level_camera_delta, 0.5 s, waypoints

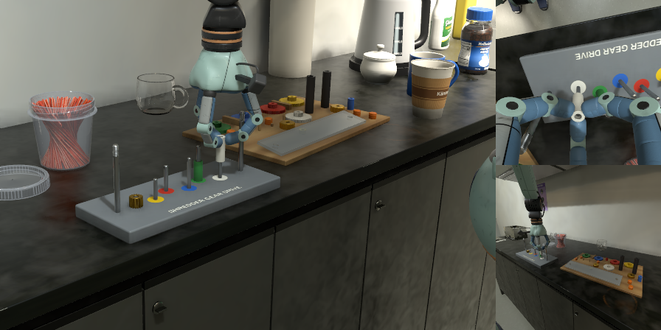R -31 373 1112, 0 100 0, -99 0 -11, 9, tips 0 -13 132, 11 6 132, -10 6 132. Base. Camera 447, 1 34 94, 100 -3 0

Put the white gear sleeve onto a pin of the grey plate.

R500528500500500500491t500504498i494496497m506497496 B500500500
